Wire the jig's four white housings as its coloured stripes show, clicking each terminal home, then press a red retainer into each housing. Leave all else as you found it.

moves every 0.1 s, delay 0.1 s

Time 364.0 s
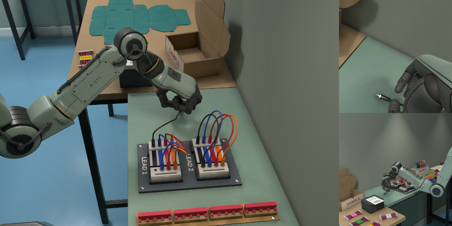C540 R507645437501599510599500490006t522538629i524575631m508552590r487548579e409625389

R501504505500501500500
R502508509
R502509510500502500500
R502508509
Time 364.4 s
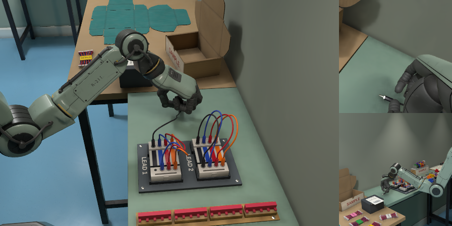C540 R507648440501599510599500488006t522538629i524575631m508552590r487548579e409625389

R501508504500501500500
R500508499
R500506498
R500503499
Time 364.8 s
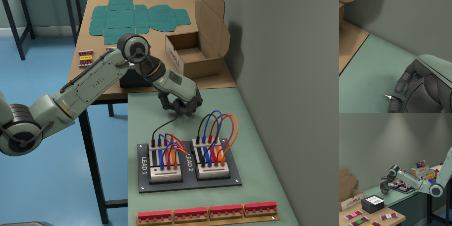C540 R508651441501599510599500487006t522538629i524575631m508552590r487548579e409625390

hold
R500501500
hold
hold
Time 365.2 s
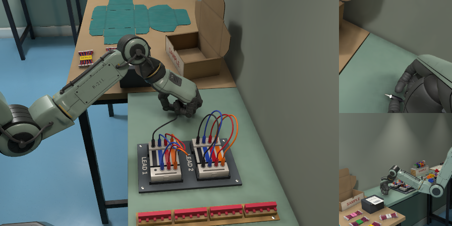C540 R508652441501599510599500487006t522538629i524575631m508552590r487548579e409625390

Rt500501500i500498500
Rt500504500i501495500
hold
Rt500504500i501495500
Rt500503500i501495500
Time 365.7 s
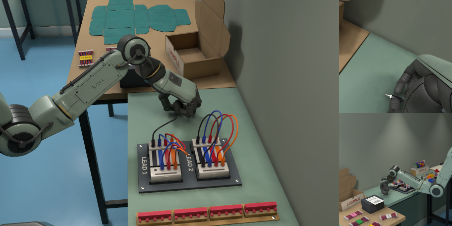C540 R508652441501599510599500487001t523542629i524571631m508552590r487548579e409625390

Ri500495500
Rt500503500i500495500
Rt500504500i500495500
Rt500500499i500499499
